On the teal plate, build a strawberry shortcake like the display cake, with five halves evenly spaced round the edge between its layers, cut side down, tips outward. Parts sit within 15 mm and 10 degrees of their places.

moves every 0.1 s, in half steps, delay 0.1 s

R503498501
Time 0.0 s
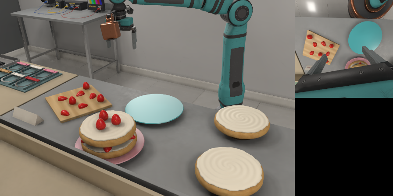C529 R465609565500600500595500469110

R515502495494502501500
R537510484486506503500
R564524471473510504500
R588538456462514505500
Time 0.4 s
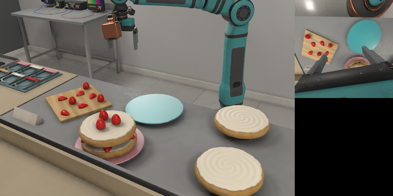C529 R469610563499600494594499467110

R602548449456516502500
R611552445452518497500
R613554444451516491500
R614554446452516484500
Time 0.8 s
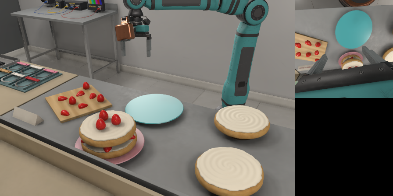C529 R485618554498596471591490460110

R612552447454514478500
R611550449455512473500
R609548450456510470500
R609548450459510467500
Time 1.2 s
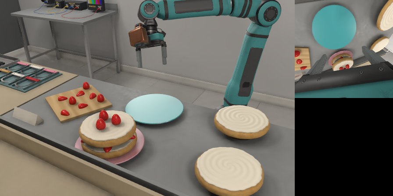C529 R502627546506585448585469459110

R608546453462508463500
R607544454466506459500
R604544457470502457500
R600542459472500456500
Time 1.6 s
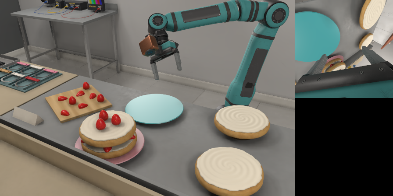C529 R518634538520571433575444464110

R599540462475498454500
R598540463478496451500
R597538465481494449500
R595538466483494448500
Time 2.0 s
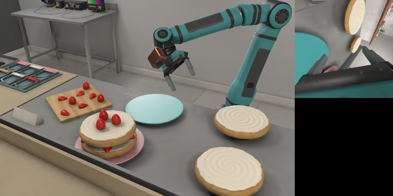C529 R533641531537555425558423473110

R593536467486492449500
R590536469489490450500
R588536470492488448500
R587534473495486449500
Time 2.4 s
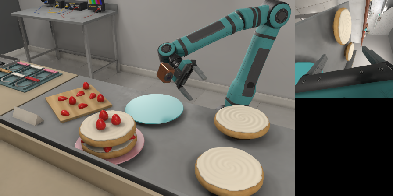C529 R548647526553537424536409481110

R580540472497488454500
R573546471497488463500
R553542476498492474500
R533528486
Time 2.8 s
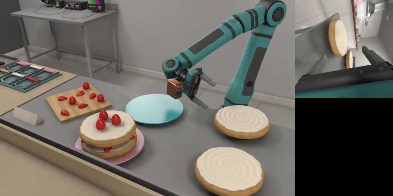C529 R559654521564523427517403485110

hold
hold
hold
hold
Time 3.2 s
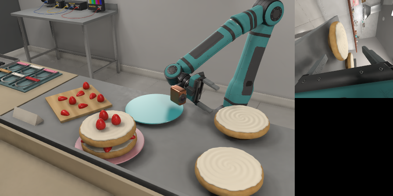C529 R561656520565521427514402485110

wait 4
R499496503
hold
hold
hold
R514506488
R527514473500498500500
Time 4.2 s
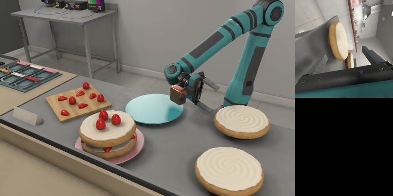C529 R561656520565521427514402485110

R537518462
R539516458
R539510458
R540506460
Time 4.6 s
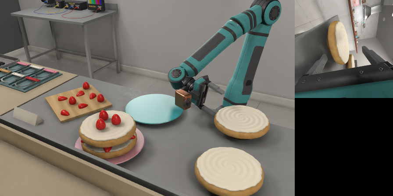C529 R567658513566521428514402485110

R537504462
R534502465
R524500477
hold
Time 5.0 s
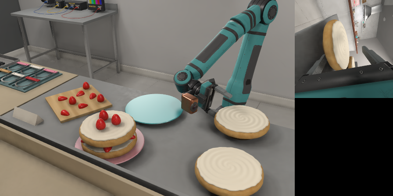C529 R572659507566521428514402485110

hold
R502498499
hold
hold
R501498502500500500460
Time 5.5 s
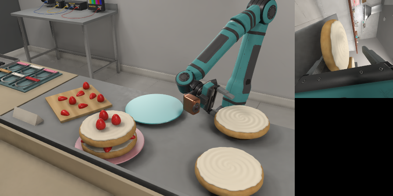C529 R573659507566521428514402485110

R499498503500500500460
R499498503500500500460
R501498502500500500460
R501498502500500500473
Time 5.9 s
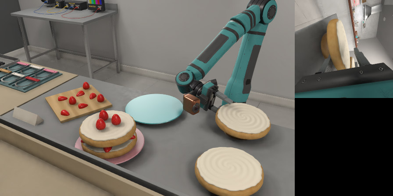C529 R573659507566521428514402485043

hold
hold
hold
R501498502500500500496
hold
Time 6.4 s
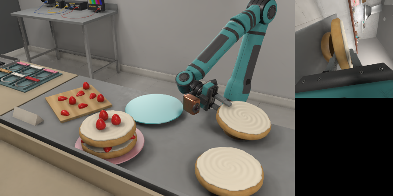C529 R573659507566521428514402484032

R501498502500500500496
hold
R501488502500500500496
R499468503
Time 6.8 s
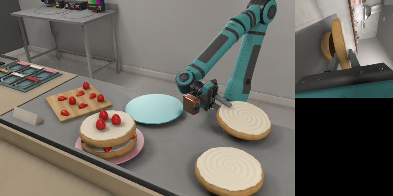C529 R573659507566521428514402484030

R499450503500500500496
R499440503
R501446502497500499505
R501462502
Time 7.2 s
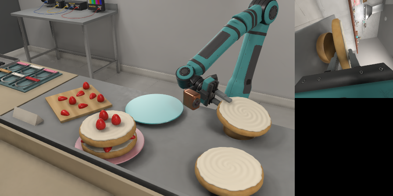C529 R573652507566522428515403483029

hold
hold
R501494502496500497500
R501496502496500496500
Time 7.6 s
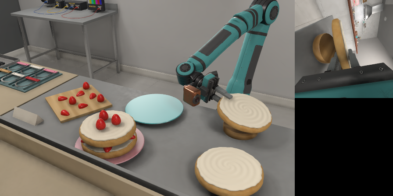C529 R573650507566522428515403483029

hold
R499496503
hold
R488492508496504497500
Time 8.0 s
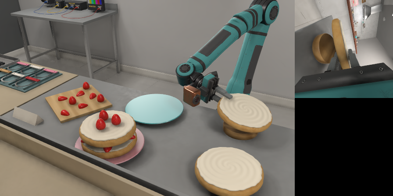C529 R573650507566521428514402484029

R468488520496512497500
R441488538496522497500
R416494555496532497500
R397500567494538496500
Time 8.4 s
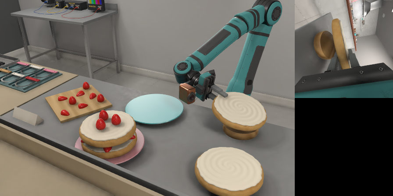C529 R566649511559520422512402483029

R385504575494542496500
R378506578494546496500
R374506583496546496500
R374506583496546496500
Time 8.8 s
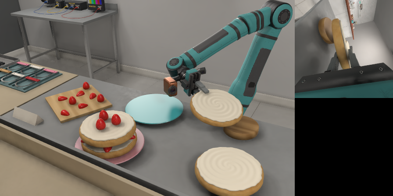C529 R547650523539518410507402483029

R372506584495546498500
R372506584495546498500
R373506585495546498500
R371506586495546498500
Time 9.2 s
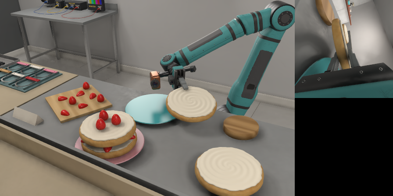C529 R528651536515517403502401483029

R372508588493546499500
R375512586494544501500
R385522579494542501500
R409532563496534500500
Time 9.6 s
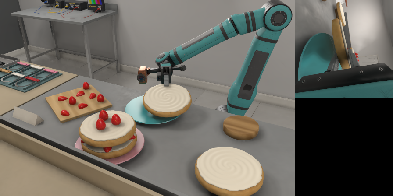C529 R508654549492515402498401485029

R441542543
R470538521
R489526510
hold
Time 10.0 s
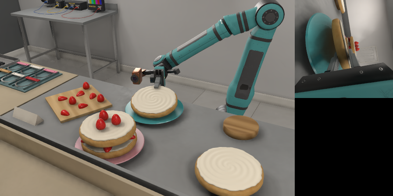C529 R501660554483515403496401485029

hold
hold
hold
R503498501499500503532
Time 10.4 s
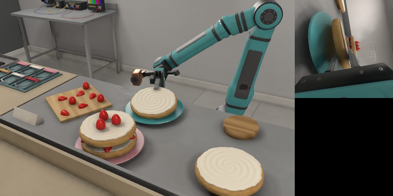C529 R501660554483514403496401486029

hold
hold
R501498502
R501498502502500499500
R500498500513500498500
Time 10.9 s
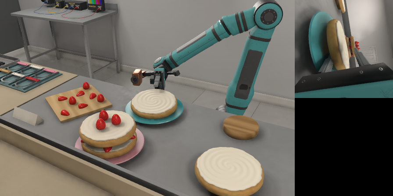C529 R501661554482514403498401486061

R501500497527500496500
R501500497539500494500
R502502499547500492500
R502502504550500493500
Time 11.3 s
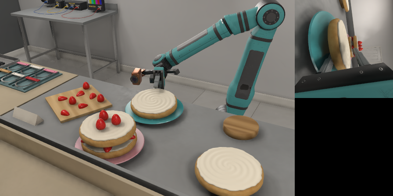C529 R501661553483528405495404473061

R502504513550502493500
R504502531546502493500
R508500547539502494500
R510490555527500496500
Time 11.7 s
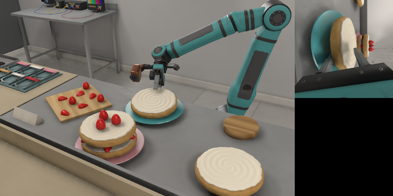C529 R501662555485552416491414449061

R510480551517500498500
R507478537
R504484522
hold
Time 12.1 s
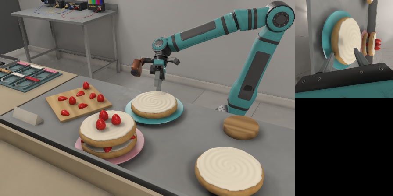C529 R502660563485560421489420441061

hold
hold
hold
R491476504502498504481
R475456508503496510500
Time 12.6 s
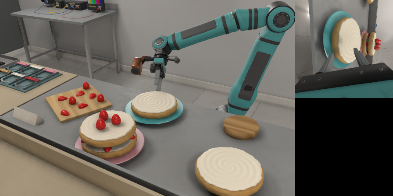C529 R502659563485560421490420441061

R443458515505492520500
R413474523509490531500
R391490527511486539500
R381498530512484543500
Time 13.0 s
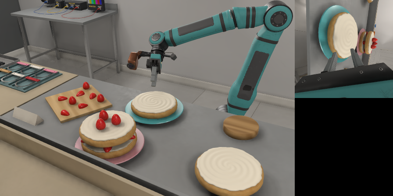C529 R493654565482561423501422438042

R378502529515484544500
R376504530515484544500
R376504530517484543500
R377504532517484543500
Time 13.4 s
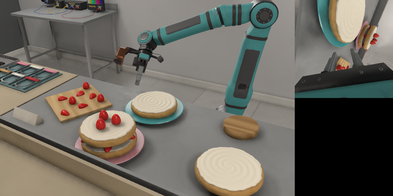C529 R474654570475562426524430433042

R377502532519482542500
R377502532520482541500
R377502532520482541500
R377502532522482540500
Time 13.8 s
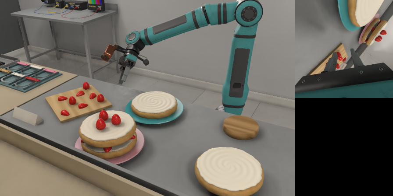C529 R455655575468563429545445430042

R379502531522482540500
R379502531524482539500
R376504530526482539500
R376504530526482539500
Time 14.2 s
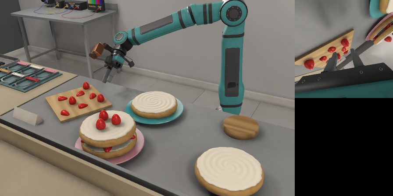C529 R435656579461564434562465430042

R377502532528482538500
R381504530527482536500
R395512523524484530500
R413522514519488524500
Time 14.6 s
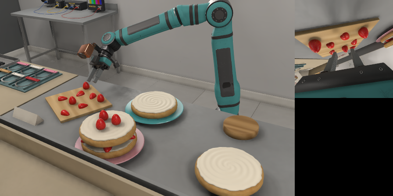C529 R416657584455565439574489434042

R444520508
hold
R490502503503500505500
hold
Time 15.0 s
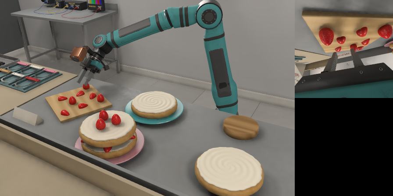C529 R407660585452566441577499436042

R503498501501500502500
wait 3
R503496501
hold
R504494500
hold
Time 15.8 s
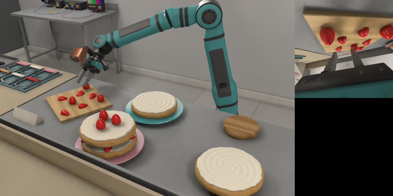C529 R407660585452566442577500436042

hold
hold
hold
R498514496
R493530490
